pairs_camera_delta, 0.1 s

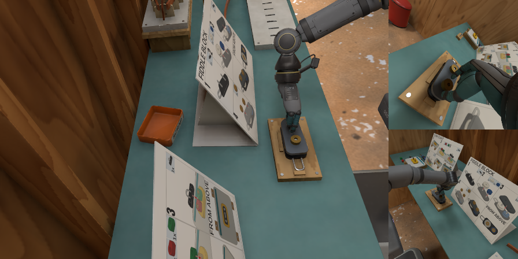R 265 -19 844, 12 64 76, -4 77 -64, 24, tips 13 14 104, 13 65 106, 5 36 62. Base. Camera 724, -12 -64 -76

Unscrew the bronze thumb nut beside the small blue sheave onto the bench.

position x=-1 y=-2 z=+2 rotation rx=+4.4 ry=+26.0 rz=+30.8 grip=-1 thumb thumb_x=+1 thumb_y=+0 thumb_z=+0 index index_x=+0 index_y=-1 index_z=+0 middle middle_x=+0 middle_y=+1 middle_z=-1 | base forward=+0 left=+0 turn_left=+0.0
